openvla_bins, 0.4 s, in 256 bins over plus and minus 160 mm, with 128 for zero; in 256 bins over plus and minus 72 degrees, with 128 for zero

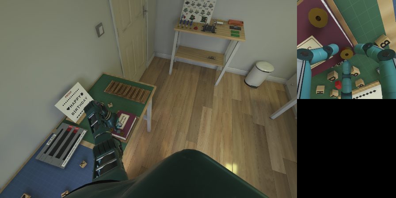R -235 191 865, -13 63 76, -98 4 -20, 34, tips 0 -26 152, 22 13 153, -22 13 153. Base. Head -52 52. Camera 870, 0 -62 -78

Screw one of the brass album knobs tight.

128 128 129 127 74 60 49 128 129 128 127 127 128 129 127 129 128 128 128 128 128
